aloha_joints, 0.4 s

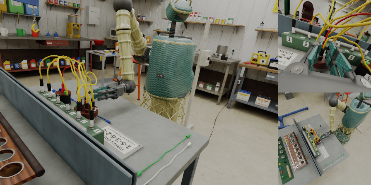R joints 133 0 18 125 -154 -87 164, 789 -138 129, 97 -24 0, -24 -97 0, 21. Torso joints 531. Base. Camera 1486 366 467, -87 -36 -34, -41 91 11
[2.315, 0.002, 0.316, 2.175, -2.692, -1.524, 2.858, 0.19, 0.531, 0.000, 0.000, 0.000]

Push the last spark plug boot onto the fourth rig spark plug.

[2.412, 0.005, 0.379, 2.326, -2.617, -1.542, 2.839, 0.24, 0.531, 0.000, 0.000, 0.000]
